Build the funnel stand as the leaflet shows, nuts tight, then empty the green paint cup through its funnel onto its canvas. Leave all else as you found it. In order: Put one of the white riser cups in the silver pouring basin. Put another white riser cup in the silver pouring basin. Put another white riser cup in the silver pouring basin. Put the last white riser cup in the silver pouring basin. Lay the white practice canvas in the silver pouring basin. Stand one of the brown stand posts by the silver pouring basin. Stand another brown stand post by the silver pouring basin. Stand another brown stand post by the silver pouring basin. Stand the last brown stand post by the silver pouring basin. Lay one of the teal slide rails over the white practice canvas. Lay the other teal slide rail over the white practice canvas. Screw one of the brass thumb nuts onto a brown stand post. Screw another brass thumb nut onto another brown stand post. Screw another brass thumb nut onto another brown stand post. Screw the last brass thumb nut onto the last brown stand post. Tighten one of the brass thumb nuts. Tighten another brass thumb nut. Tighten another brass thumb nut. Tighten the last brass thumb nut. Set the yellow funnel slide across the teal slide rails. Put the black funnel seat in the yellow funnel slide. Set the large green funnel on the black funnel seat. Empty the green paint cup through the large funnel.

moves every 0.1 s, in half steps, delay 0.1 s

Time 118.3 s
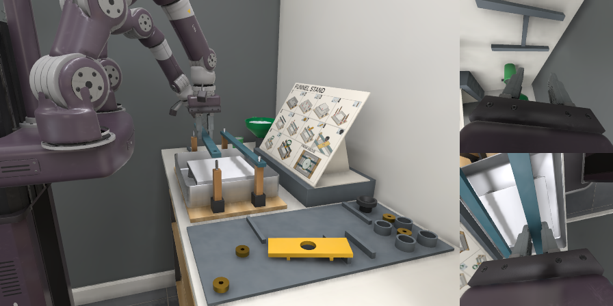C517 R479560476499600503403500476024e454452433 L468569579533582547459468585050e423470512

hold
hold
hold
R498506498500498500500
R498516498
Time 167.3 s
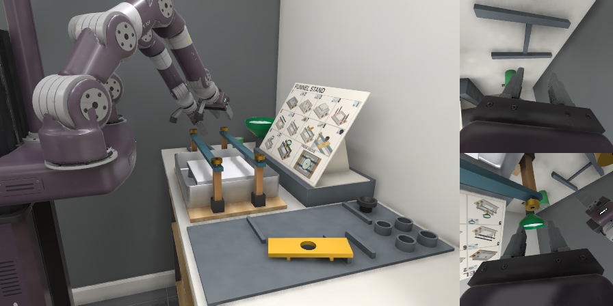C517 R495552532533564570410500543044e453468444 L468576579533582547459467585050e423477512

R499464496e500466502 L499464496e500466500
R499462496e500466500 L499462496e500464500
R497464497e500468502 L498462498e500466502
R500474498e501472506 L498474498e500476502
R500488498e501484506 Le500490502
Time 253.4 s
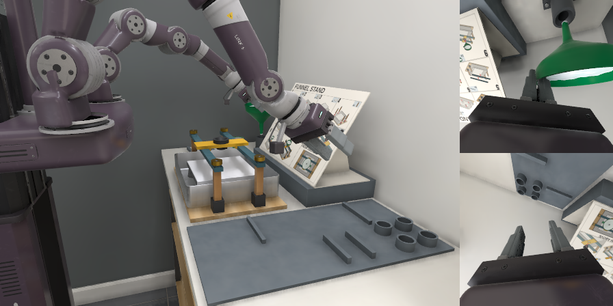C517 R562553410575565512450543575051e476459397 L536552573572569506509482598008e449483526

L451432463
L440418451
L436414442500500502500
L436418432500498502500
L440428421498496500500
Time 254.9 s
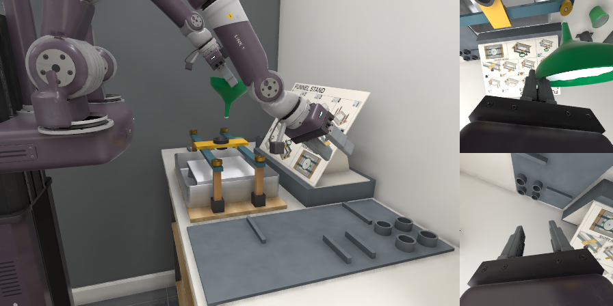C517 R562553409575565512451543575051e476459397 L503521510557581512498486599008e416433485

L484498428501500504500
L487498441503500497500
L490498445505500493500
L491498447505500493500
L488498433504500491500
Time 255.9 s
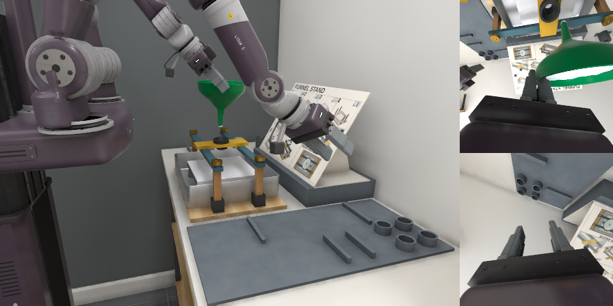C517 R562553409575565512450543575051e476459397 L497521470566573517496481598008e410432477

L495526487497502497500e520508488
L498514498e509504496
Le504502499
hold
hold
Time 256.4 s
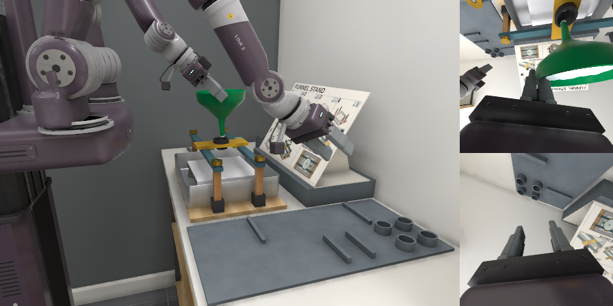C517 R562553409575565512450543575051e476460397 L496526464570570514497483598008e414433474

hold
L498498502
hold
L498498502
hold
hold
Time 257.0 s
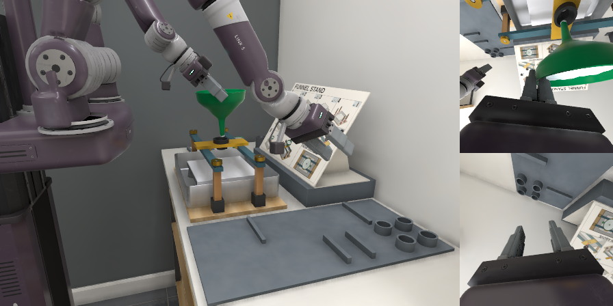C517 R562553409575565512450543575051e476459397 L496526465570570514497483598008e414433474

L498508500503498503500
L498520500504498507500
L498526500503498505500
L498526500
L496532499
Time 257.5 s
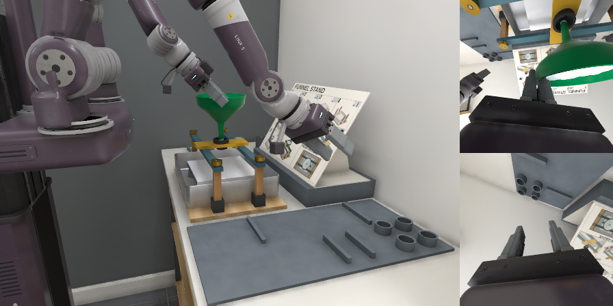C517 R562553409575565512450543575051e476459397 L496531465567572517496481598008e417434473

L496536499
L496540501
L498540500
L498538500
L496532501
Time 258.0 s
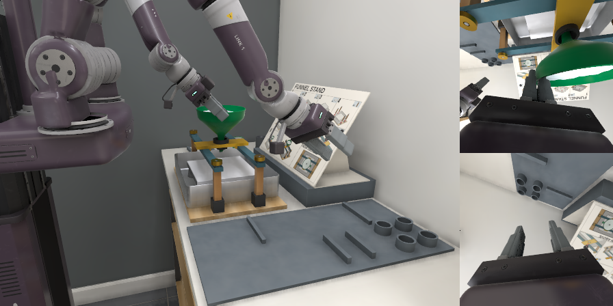C517 R562553409575565512450543575051e476459397 L496541465567572517496481598008e422441470

L496520501
hold
hold
hold
L498498500500500500518
hold
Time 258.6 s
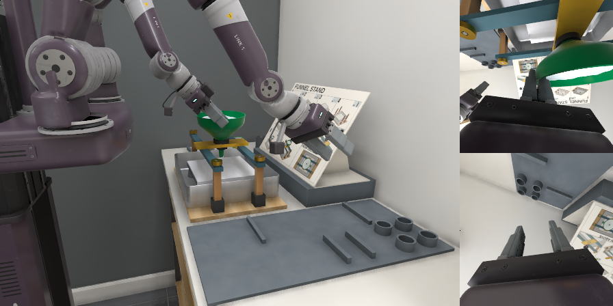C517 R562553409575565512450543575051e476459397 L496545465567572517496481598008e424444469

hold
hold
L496494501
L496470501
L497448507498498502540
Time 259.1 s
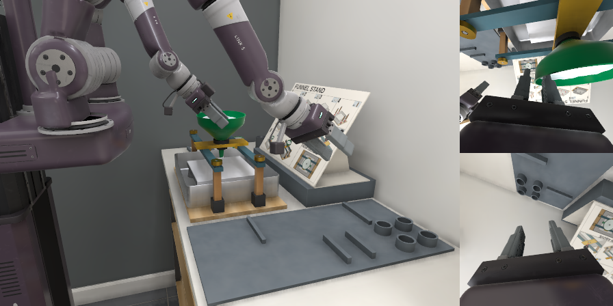C517 R562553409575565512450543575051e476459397 L496544465567572517497481598026e424444470

L497444531499492513540
L497454562497484523540
L498476584492476530520
L496496595489474535500
L496508595487474535500
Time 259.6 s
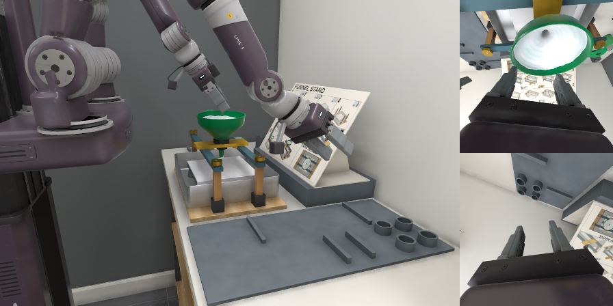C517 R562552409575565512450543575051e476459397 L496534478551583520487484598075e423432475

L497508589486474532500
L494506587484476530500
L490506596477476527500
L491506608470474523500
L493504618478472511500
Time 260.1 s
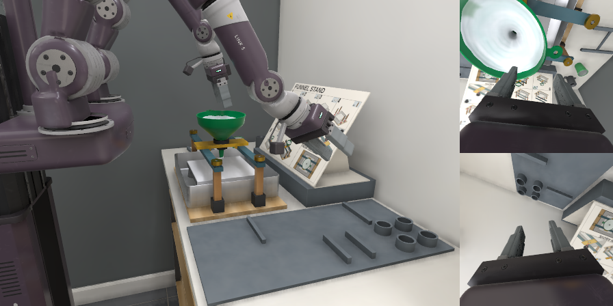C517 R562553409575565512450543575051e476459397 L495536503522597512469495595075e433430485

L490502627493470497500
R498498500 L487500628508470482500
L483496622520472469500
L483494610527476464500
L484496598528480461500
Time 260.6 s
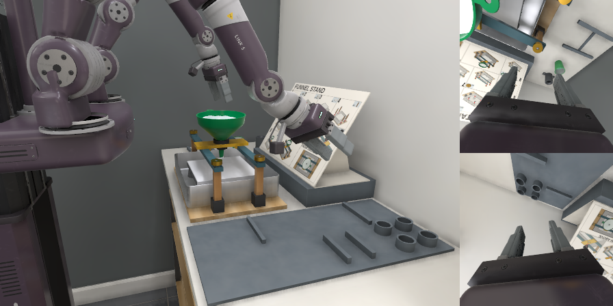C517 R562553410575565512450543575051e476459397 L493536535531593518446501584075e434432499

L487502591530482461500
L487510593531484463500
L490530596532484467500
L499556590530486469500
L510582574522490477500
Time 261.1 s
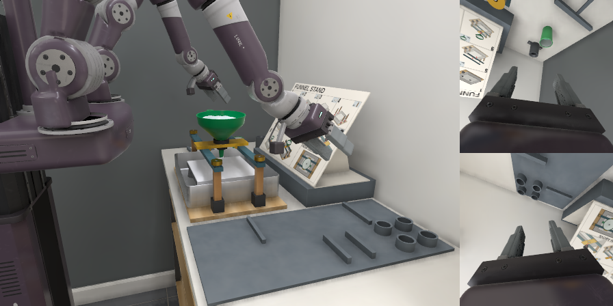C517 R562552410575565512450543575051e476459397 L491541559553571546434500575075e434437509

L522600553514494487500
L528610537
L531616528
L530612524502500498500
L527604523
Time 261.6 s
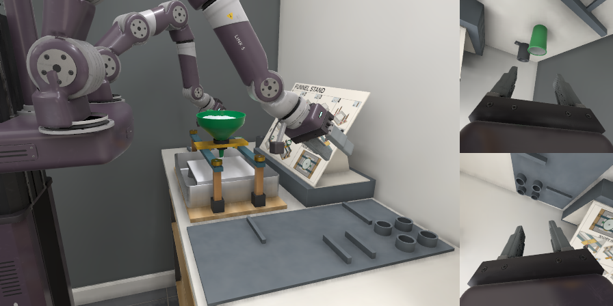C517 R562553410575565512450543575051e476459397 L497569573556563554431499572075e450463527

L522582516
L514558509
L506530501
hold
L501500496
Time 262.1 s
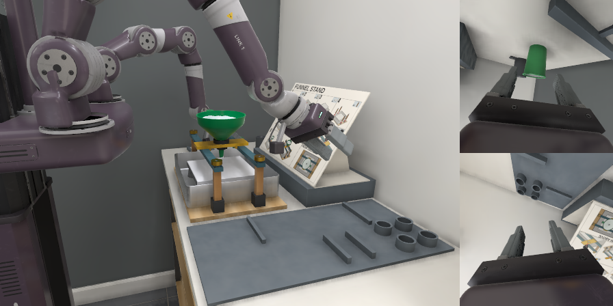C517 R562553410575565512450543575051e476459397 L502585577557562554431499572075e456482532

hold
L502500500
L510514508
L522532518
L528540525
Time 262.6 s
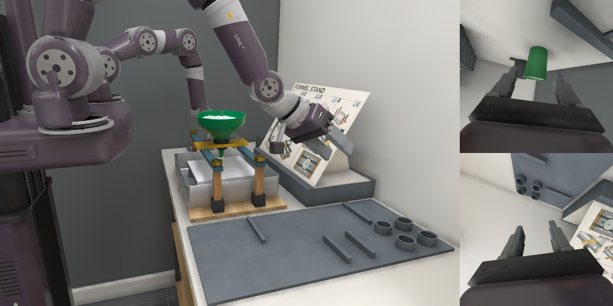C517 R562553410575565512450543575051e476459397 L503588578557562554431500573075e456484533

L528540525
L525536521
L520530518
L512516510
L502504502
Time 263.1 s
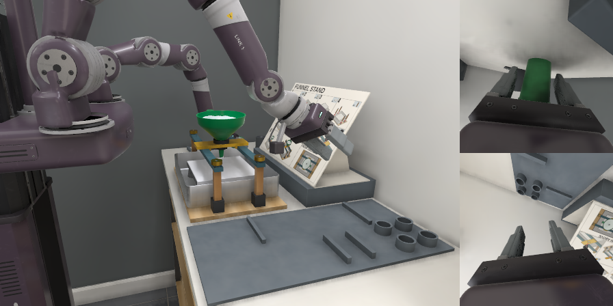C517 R562553410575565512450543575051e476459397 L510598584557562554431500573075e458497534

hold
L498498498500500500495
hold
L500498498500500500495
hold
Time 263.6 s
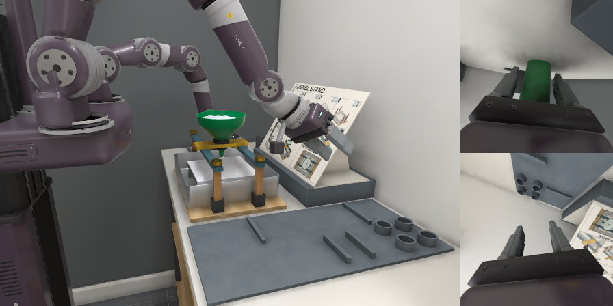C517 R562553410575565512450543575051e476459397 L511598584557562554431500573064e458498534

L498496498500500500495
hold
L498498498500500500495
L500498498
L500498498500500500495
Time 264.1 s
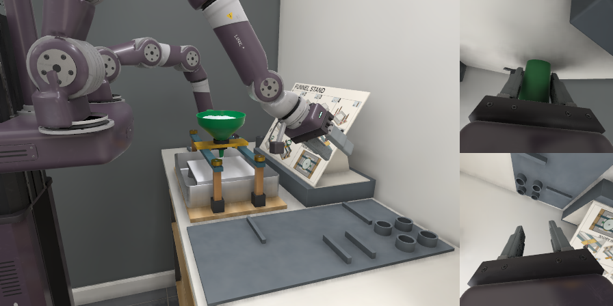C517 R562553410575565512450543575051e476459397 L510598584557562554431500573054e458498534

hold
L498494498500500498495
L498472498
L500448500500500500505
L500438500
L500444498
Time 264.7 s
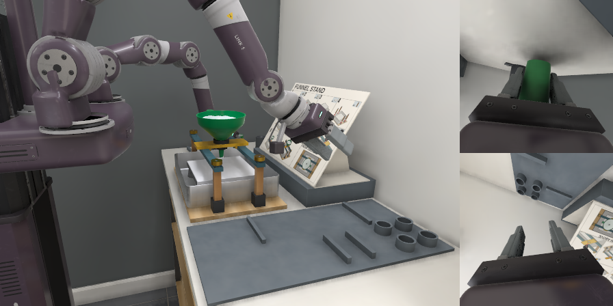C517 R562553410575565512450543575051e476459397 L511593584557562554431500572053e458493534

L498464498
hold
hold
L500498498
L497494497
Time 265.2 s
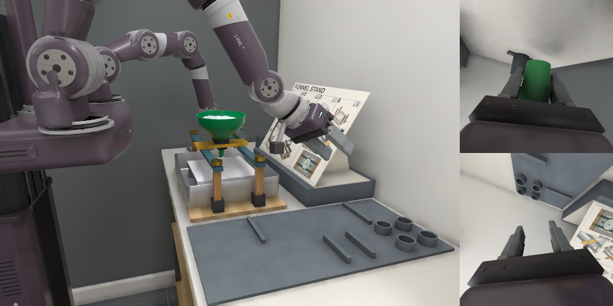C517 R562553410575565512450543575051e476459397 L511586584557562554431500573053e457486533

L490476490
L482452481
L472428473
L464412467
L461404463
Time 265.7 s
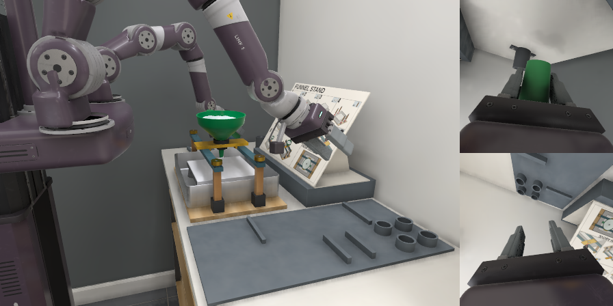C517 R562553410575565512450543575051e476459397 L507577581557562554431500573053e455477531

L461402461
L461402461
L463404461
L463406453502504502500
L465412444502508502500
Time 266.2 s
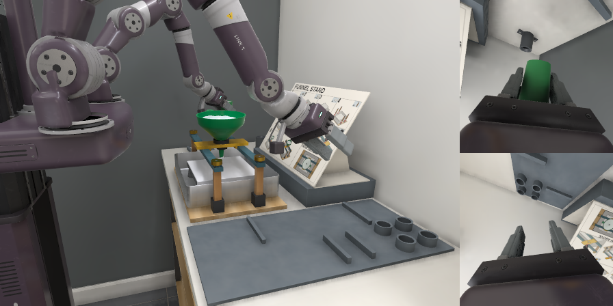C517 R562553410575565512450543575051e476459397 L497552571557562554431500573053e444452521

L470420429500516500500
L476430415498526498500
L481444404498536498500
L488458396498542500500
L494474395500544500500
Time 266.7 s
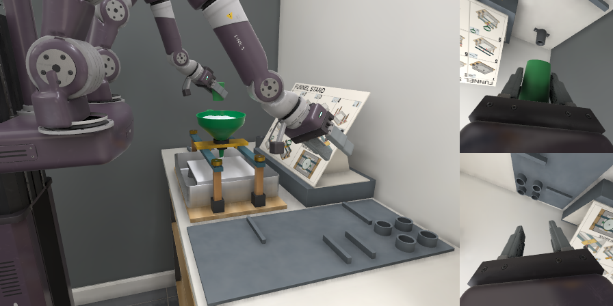C517 R562553410575565512451543575051e476459397 L490533552566562543445500584053e429434506

L498486396500544500500
L501496400498546500500
L502500403498548500500
L502502405500548500500
L500502406500546500500
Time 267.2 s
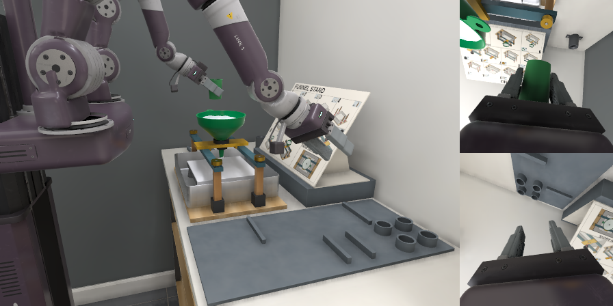C517 R562553410575565512450543575051e476459397 L490529525577562514482500598053e423430499

L499502408498546500500
L499500410498546498500
L499500410500546498500
L498502413500546500500
L496502413498548500500
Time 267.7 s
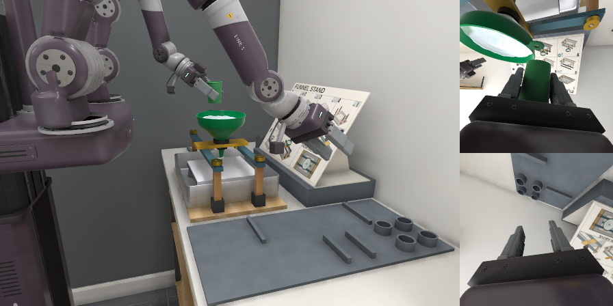C517 R562553410575565512450543575051e476459397 L490530502577562483522499597053e424430497

L496502415498548500500
L494502415500546500500
L494500417500544500500
L495500429500540500500
L494500444498532500500
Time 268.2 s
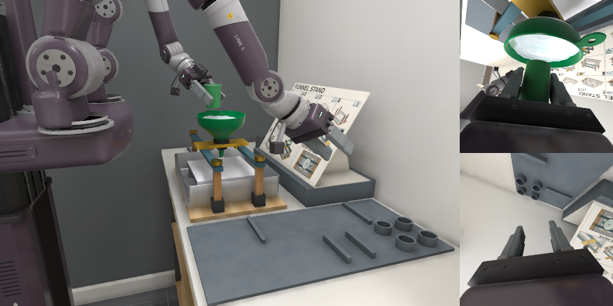C517 R562553410575565512450543575051e476459397 L490530480563562454559500580053e429431495

L495500466498520498500
Le486510491
hold
Le479506490
hold
